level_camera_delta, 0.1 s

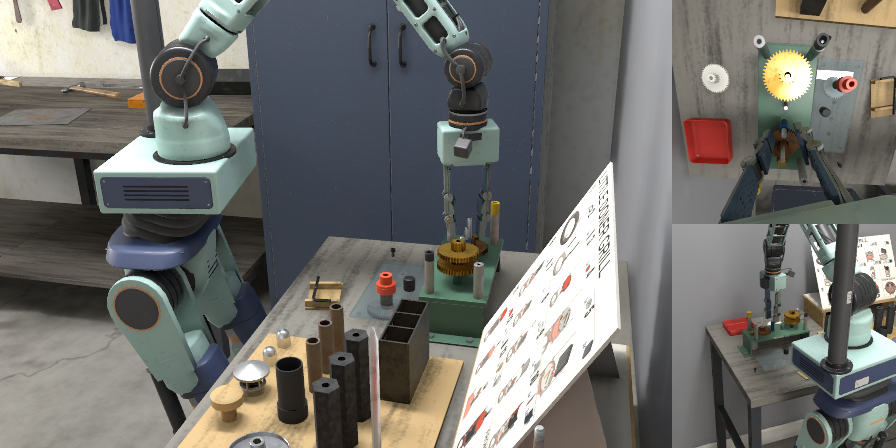R 204 531 1245, 0 100 0, -100 0 -2, 37. Base. Camera 672, -2 38 92, 100 5 0

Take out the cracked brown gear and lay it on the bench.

R503475510500500500500 B500500500
